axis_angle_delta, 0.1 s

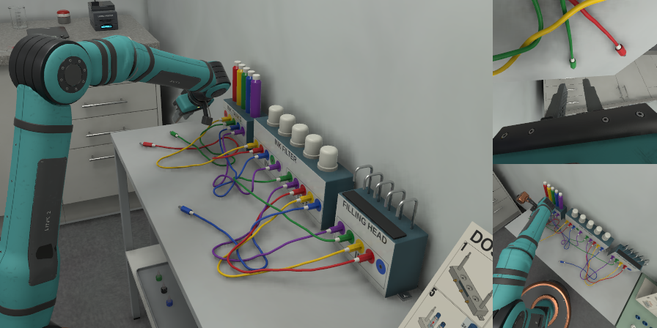R 541 588 82, -30 63 -72, -90 -43 0, 29. Camera 240 -906 710, 29 84 -46, 95 -32 2

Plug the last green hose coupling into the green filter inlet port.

position: -0.7 1.3 -2.0; rotation: -0.11 0.04 -0.99 2.8
